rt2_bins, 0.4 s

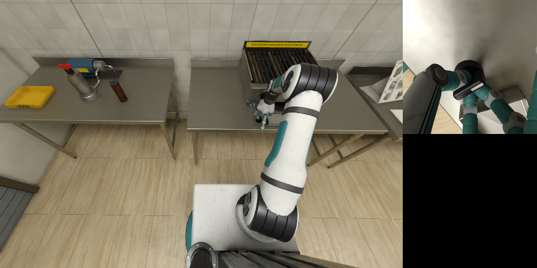R 643 -193 30, 0 0 -100, 17 -98 0, 7, tips 0 -11 145, 107 -35 134, 6 10 145, -6 10 145, -106 -34 136. Base. Camera 13 186 803, 54 0 -84, 1 -100 0

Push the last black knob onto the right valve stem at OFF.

0 128 128 172 120 93 113 213 128 128 129 124 129 131 128 128 129 128 128 128 133 129 132 128 128 128
